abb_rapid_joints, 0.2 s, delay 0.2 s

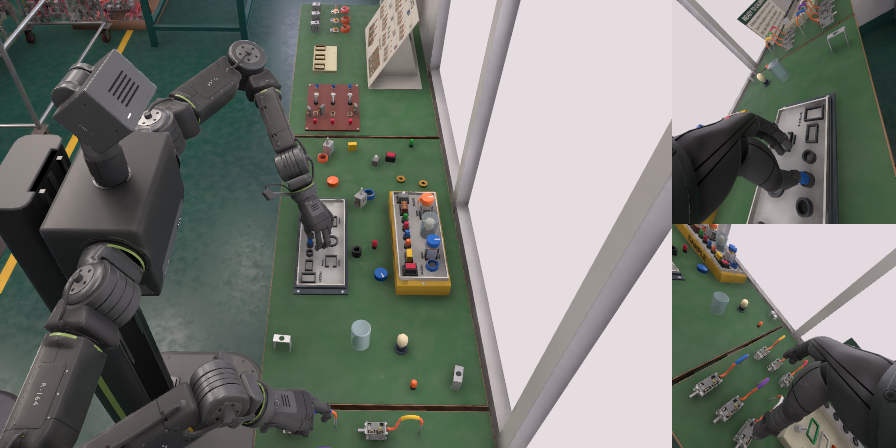R joints 116 102 -103 131 85 -67 15, 389 -366 191, 1 0 -100, 97 26 1, 81, tips 13 -10 103, 20 89 104, 5 90 105, -8 33 56, -18 33 50. L joints 100 64 -122 131 59 -36 30, 403 152 47, 0 1 -100, -64 77 1, 27, tips 12 -20 105, 20 -59 106, 5 -60 105, -8 -34 55, -18 -33 50. Torso joints 721. Base. Camera 455 -754 1090, 0 68 -74, 100 1 1
T_ROB_R: MoveAbsJ [116.5,102.4,-103.0,130.8,84.8,-67.3,15.4], vmax, fine, tool0;
T_ROB_R: g_MoveTo 80.6;
T_ROB_R: Set_thumb [13.1,-10.2,103.2];
T_ROB_R: Set_index [19.7,89.1,104.3];
T_ROB_R: Set_middle [5.4,89.5,105.2];
T_ROB_R: Set_ring [-8.2,33.4,55.9];
T_ROB_R: Set_little [-17.8,32.6,50.0];
T_ROB_L: MoveAbsJ [99.5,64.1,-122.3,131.4,58.6,-36.0,29.8], vmax, fine, tool0;
T_ROB_L: g_MoveTo 27.4;
T_ROB_L: Set_thumb [11.8,-19.5,104.6];
T_ROB_L: Set_index [20.3,-59.2,105.6];
T_ROB_L: Set_middle [5.2,-59.7,105.2];
T_ROB_L: Set_ring [-7.9,-33.7,55.3];
T_ROB_L: Set_little [-17.6,-33.0,50.0];
Set_torso [720.7];
Set_base [0.0,0.0,0.0];

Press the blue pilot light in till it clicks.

T_ROB_R: MoveAbsJ [116.6,102.5,-102.9,130.8,84.9,-67.4,15.3], vmax, fine, tool0;
T_ROB_R: Set_thumb [12.7,-9.8,103.2];
T_ROB_R: Set_index [19.1,89.2,104.3];
T_ROB_R: Set_middle [5.7,89.7,105.0];
T_ROB_R: Set_little [-17.6,32.6,50.1];
T_ROB_L: MoveAbsJ [101.4,65.2,-121.5,132.7,60.7,-36.7,29.2], vmax, fine, tool0;
T_ROB_L: g_MoveTo 29.0;
T_ROB_L: Set_thumb [18.4,-17.3,105.7];
T_ROB_L: Set_index [20.3,-59.3,105.5];
T_ROB_L: Set_middle [5.5,-59.1,105.3];
T_ROB_L: Set_ring [-7.9,-33.8,55.4];
T_ROB_L: Set_little [-17.4,-33.0,50.0];
Set_base [0.0,0.2,0.0];
